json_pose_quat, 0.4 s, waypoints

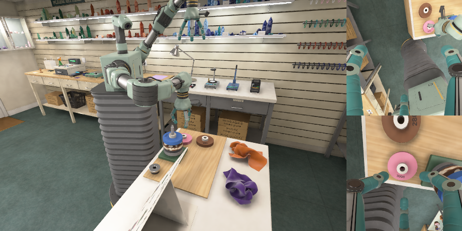R 407 -258 135, 0 0 -100, -63 -78 0, 66, tips 0 -41 147, 35 21 147, -35 20 147. L 452 -31 557, 0 0 -100, 0 -100 0, 142, tips 0 82 147, 71 -41 147, -71 -41 147. Base. Camera 439 -1125 604, -9 89 -44, 100 8 -3
{"right": {"position": [0.407, -0.258, 0.135], "rotation": [0.002, -0.942, 0.335, -0.001], "gripper": 0.066, "thumb": [0.000, -0.041, 0.147], "index": [0.035, 0.021, 0.147], "middle": [-0.035, 0.020, 0.147]}, "left": {"position": [0.452, -0.031, 0.557], "rotation": [0.001, -1.000, 0.000, 0.001], "gripper": 0.142, "thumb": [0.000, 0.082, 0.147], "index": [0.071, -0.041, 0.147], "middle": [-0.071, -0.041, 0.147]}, "base": [0.000, 0.000, 0.000]}

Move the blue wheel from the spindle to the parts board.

{"right": {"position": [0.382, -0.320, 0.225], "rotation": [0.001, -0.942, 0.335, 0.000], "gripper": 0.075, "thumb": [0.000, -0.046, 0.147], "index": [0.039, 0.023, 0.147], "middle": [-0.040, 0.022, 0.147]}, "left": {"rotation": [0.000, -1.000, 0.000, 0.000]}}
